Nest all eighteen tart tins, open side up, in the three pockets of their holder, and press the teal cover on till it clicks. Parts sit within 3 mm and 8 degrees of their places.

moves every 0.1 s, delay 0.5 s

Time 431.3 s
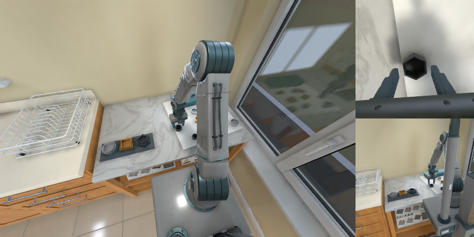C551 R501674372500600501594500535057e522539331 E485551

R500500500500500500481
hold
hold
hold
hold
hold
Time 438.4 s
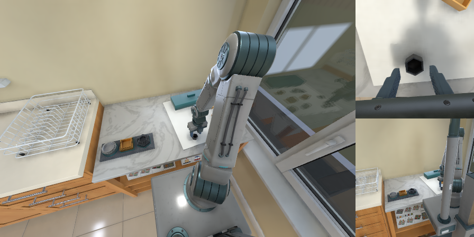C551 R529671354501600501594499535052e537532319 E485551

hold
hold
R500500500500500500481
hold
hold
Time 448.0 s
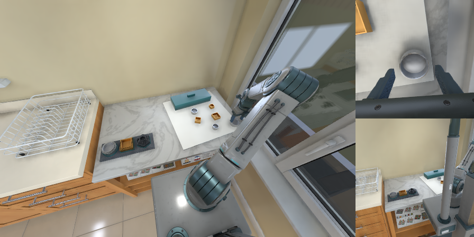C551 R606672385500600500596499526071e581555323 E485551

hold
R500500500500500500481
hold
hold
hold
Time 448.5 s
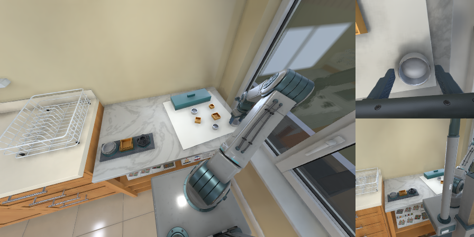C551 R606677385501600500596499526071e582557325 E485551

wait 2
R500488500
R498475500
R487464497
R474461493
R459469490
R449480488
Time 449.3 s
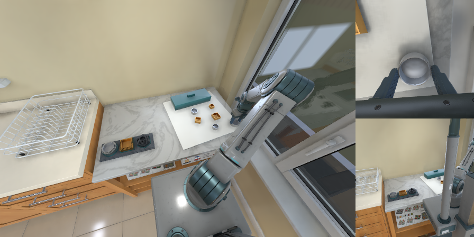C551 R606677385501600500596499526058e582557325 E485551

R444491487
R443496486
R443499485
R443499486
R443500486e475488495
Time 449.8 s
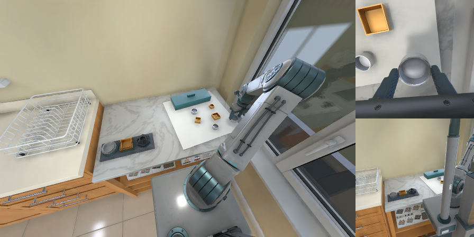C551 R596661382501600501596499526058e573545319 E485551

R443500486e476490495
R443500486
R442500486
R443500486
R443500486
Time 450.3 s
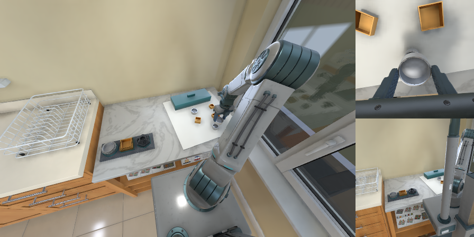C551 R567659375501600501596499526058e557535315 E485551

R443500486
R443500486
R443499486
R443500486
R443500486501500501500
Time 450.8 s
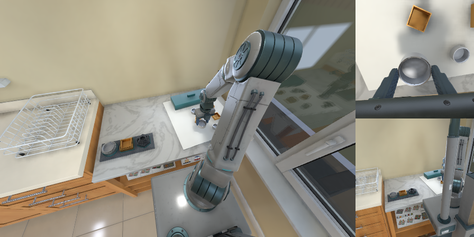C551 R537658368501600500597499526058e543530313 E485551

R443500486
R443499486
R442499487e476504507
R442500486e476506508
R443500486
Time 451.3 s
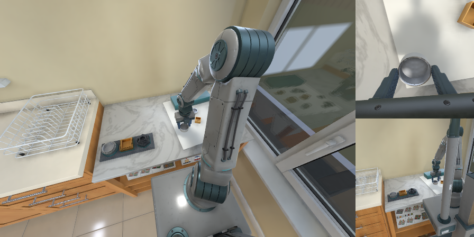C551 R507658360501600500597499526058e529528313 E485551

R443500486
R443499486
R443500486
R443500486
R443500486
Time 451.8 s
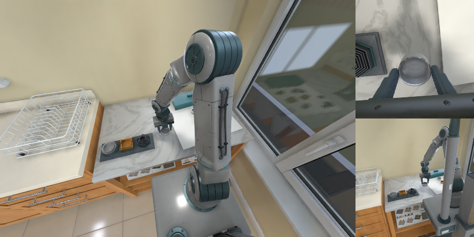C551 R477659353500600501597499526058e516530316 E485551

R443499486
R443499486
R443499486
R443500486e468520502
R443501486e467522502
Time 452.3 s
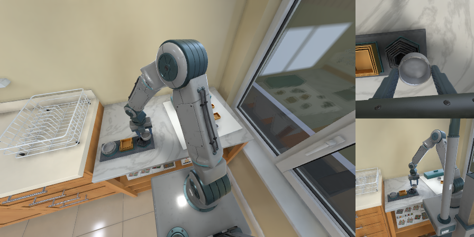C551 R447659346501600501597499526058e500535318 E485551

R444502486e466524500
R447504487
R458508490
R472510493
R486507497
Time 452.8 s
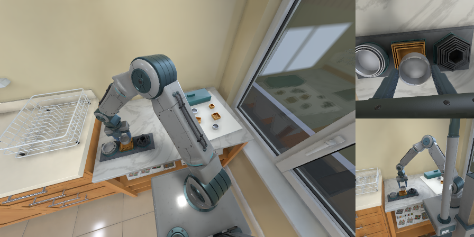C551 R417658338501600501596499526058e482544319 E485551

hold
R500500500500500501500
hold
hold
R500505500
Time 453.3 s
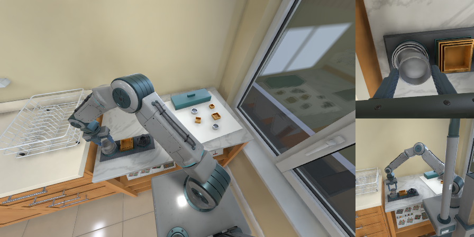C551 R393662332501600501596499526058e466556318 E485551

R500512500
R500516500
R500516500
R501516499
R501514499
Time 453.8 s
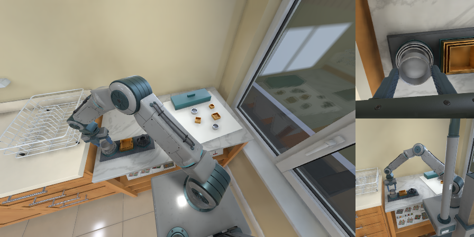C551 R391663332500600501596500526058e466557318 E485551

R500508500
R500502500
hold
hold
R500500500500500500510
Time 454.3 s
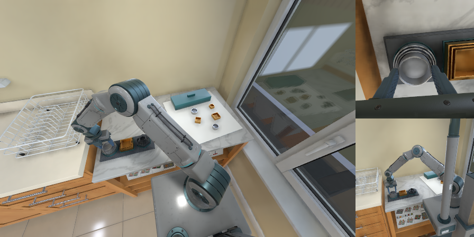C551 R391670332500600501596500526058e463561319 E485551

R500500500500500500508
hold
hold
hold
hold
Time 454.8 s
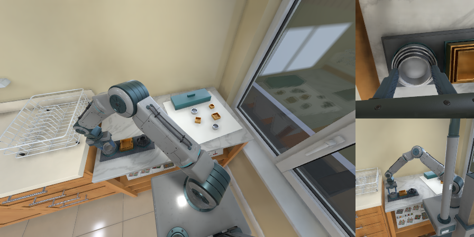C551 R391672332500600501596500526058e462562319 E485551

R503490502
R509481505
R524480514
R540487523
R549493529
R551497529e534482513
R551499529e534485513
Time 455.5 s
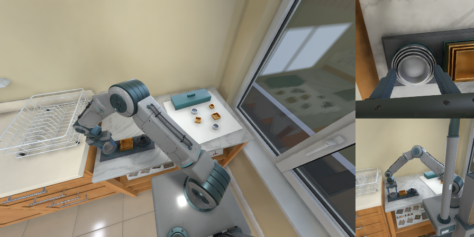C551 R392670332500600501596500526066e463561319 E485551

R551500529e533487512
R551500529e532488510
R550500529e531490509
R550500529e531492509
R551500529e531493508
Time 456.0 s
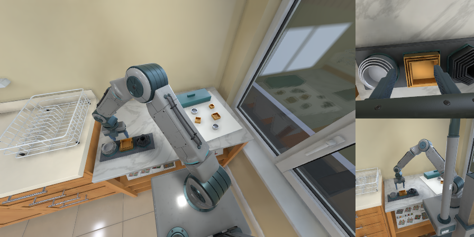C551 R414665345499600501596500526066e477550324 E485551

R551499530e530494508
R551500529500500499500e530495508
R551500529
R551500529
R550500530
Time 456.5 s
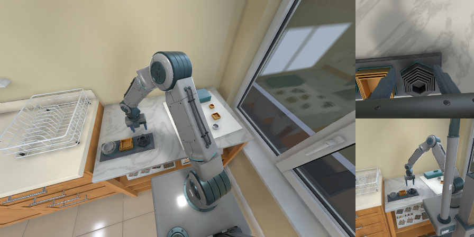C551 R440665360499600501596500526066e494544329 E485551

R550500529
R551500529
R551500529
R551500529e531506508
R551500529
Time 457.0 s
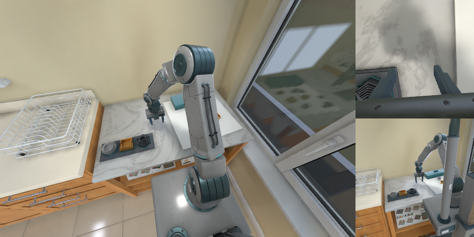C551 R467665375500600501596500526066e510542333 E485551

R551500529
R550500529
R550500529
R551502529
R550505529
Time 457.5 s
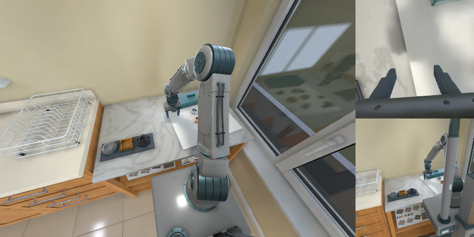C551 R494665391500600501596500526066e526544337 E485551

R546509527e525520512
R535514520
R522516513
R509511506
R503504502
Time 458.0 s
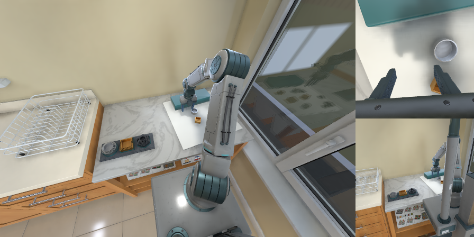C551 R520665406500600501596500526066e540549341 E485551

hold
hold
R500506500500500500496
R500511500
R500514500
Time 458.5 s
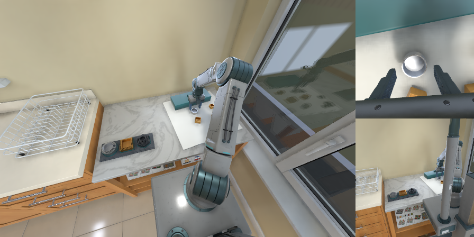C551 R533671414500600501596500527066e549557346 E485551

R500512500
R499508500
hold
hold
hold
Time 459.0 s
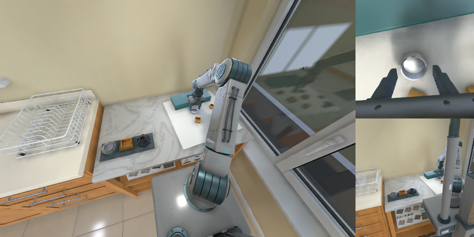C551 R533674414500600501596500527062e548558347 E485551

R500500500500500500481
hold
hold
hold
hold
hold
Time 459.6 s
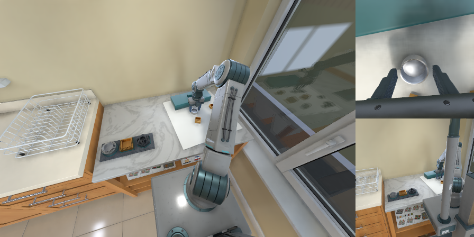C551 R533677414500600501596500526062e548560348 E485551

R500489500
R499476499
R491464494
R481461488
R468467481
R458478476
R453488473e479483487
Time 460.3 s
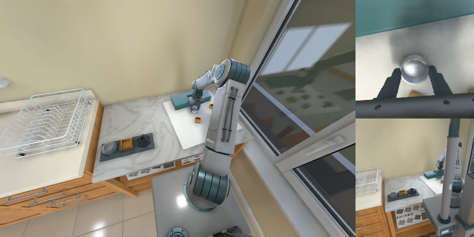C551 R533674414500600501596500527049e548560347 E485551

R451495472e479487490
R451498471e477489492
R450499472e476490492
R451500472e475492493
R451500472e475494493
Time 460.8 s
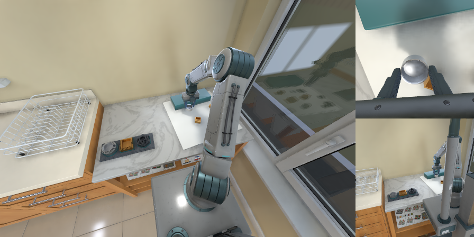C551 R518659405500600501596500526049e542547339 E485551

R451500471e475495494
R451500471
R451500472
R451500472
R451499472
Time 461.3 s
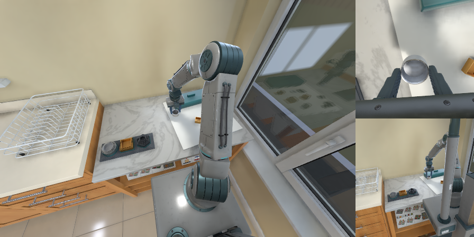C551 R493658390500600501596500526049e529541334 E485551

R451499472
R451500472
R451500471
R451500471e474506496
R451499471500500501500
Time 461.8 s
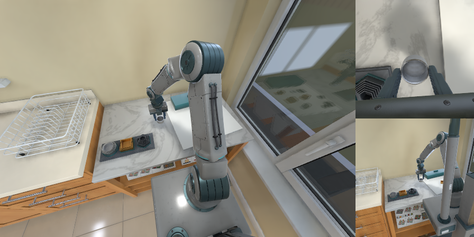C551 R467658375500600501596500526049e515539330 E485551

R451500472
R451500472
R451500472
R451499472
R451500471
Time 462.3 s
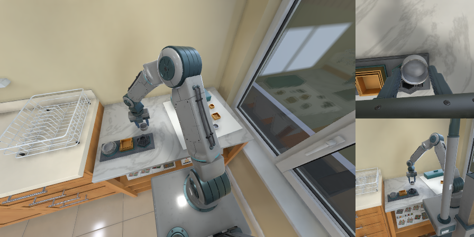C551 R441658360500600501596500526049e501541327 E485551

R451501471
R452502472e469518494
R455504474
R465508480
R476510486500500501500
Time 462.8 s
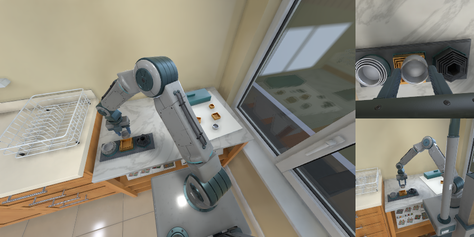C551 R415658346500600501596500526049e485546324 E485551

R488507493
hold
hold
hold
R500506500
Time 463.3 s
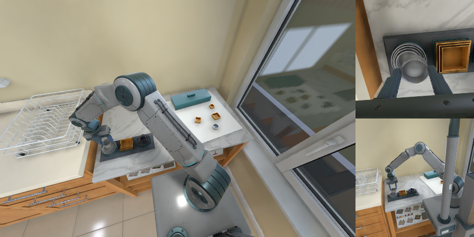C551 R394661333500600501596500526049e469555320 E485551

R500512501
R500516501
R501515500
R501515500
R500513500
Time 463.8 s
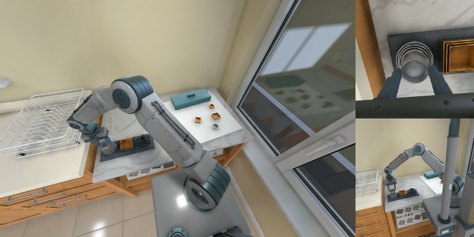C551 R391662332499600501596500526049e466557319 E485551

R500508500
hold
hold
hold
R500500500500500500510
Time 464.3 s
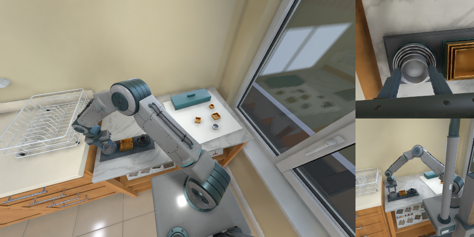C551 R392670332500600501596500526049e464561320 E485551

R500499500500500500508
hold
hold
hold
hold
R503491501
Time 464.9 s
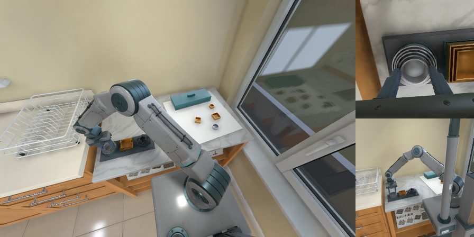C551 R392672332499600501596500526060e463562320 E485551

R509482502
R526481506
R543487510
R553493514e536474507
R555496514
R555499514
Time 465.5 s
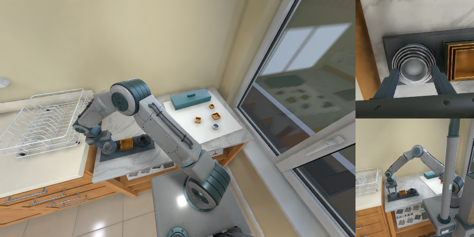C551 R392669332499600501596500526057e464561320 E485551

R555500513
R556500513
R556500513500500499500
R555500514
R555500514
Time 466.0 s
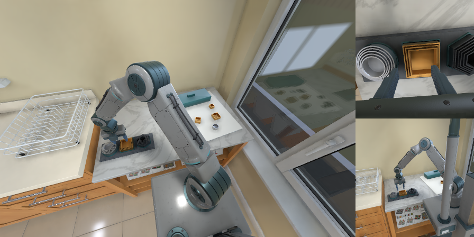C551 R416664338499600501596501526057e479548322 E485551

R556500514e533489501
R556500513e533491500
R555500513
R555500513
R556500513
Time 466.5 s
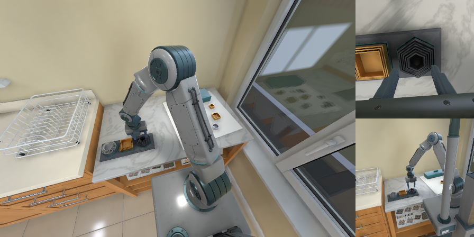C551 R445664345499600501596500526057e496538322 E485551

R556500514
R556500514500500499500
R555500513
R555500513
R555500513e531500499
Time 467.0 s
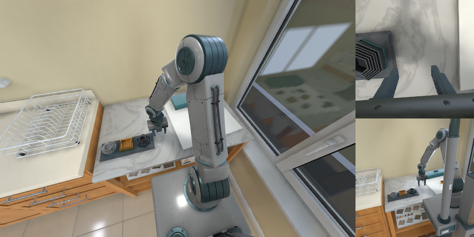C551 R474664352499600501596501526057e513533320 E485551

R556500513
R556500513
R555500514
R555500514499500499500
R555500514
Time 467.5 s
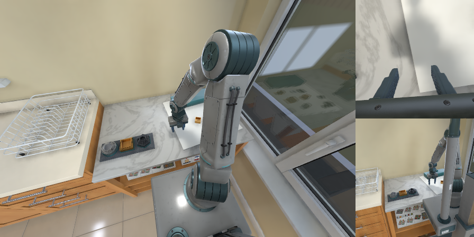C551 R503664359500600501596500526057e528531318 E485551

R555500513
R555501513
R555502513e531510499
R554506513
R550510512
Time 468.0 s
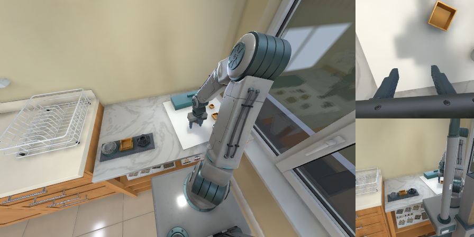C551 R532664366500600500596500527057e543532318 E485551

R537516509
R522517506
R510512503
hold
hold
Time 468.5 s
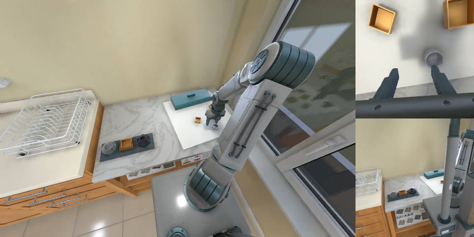C551 R560666373500600500596500527057e559537318 E485551

hold
hold
R499505500500500500496
R498511501
R498514501
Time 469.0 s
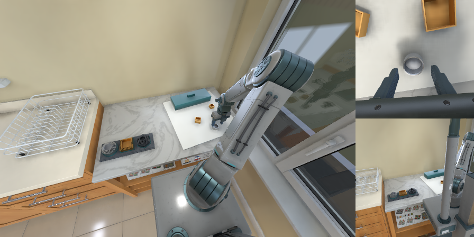C551 R569672375500600500596500527057e566543321 E485551

R499512501
R500507500
hold
R500500500
hold
R500500500500500500481
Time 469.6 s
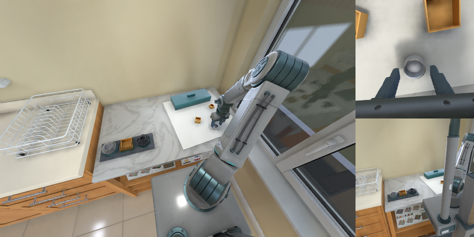C551 R568675375500600500596500527053e566544324 E485551

hold
hold
hold
hold
hold
R500488500
